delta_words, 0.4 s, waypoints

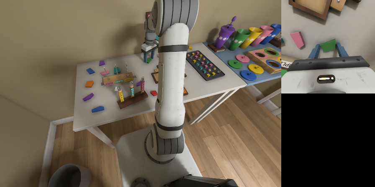R 60 507 658, 0 100 0, -75 0 -67, 57. Camera 527, 0 82 57, 100 0 0

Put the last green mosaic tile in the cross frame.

R right 1 up 5 close 11
